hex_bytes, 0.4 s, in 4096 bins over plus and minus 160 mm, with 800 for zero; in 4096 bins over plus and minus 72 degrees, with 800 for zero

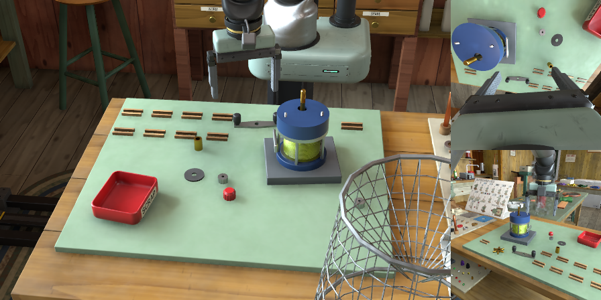R 17 674 1119, 0 100 -1, -98 0 -17, 109. Base. Camera 855, -2 59 80, 100 3 0

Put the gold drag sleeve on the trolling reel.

676B01AC07FD7F674C02F800800800
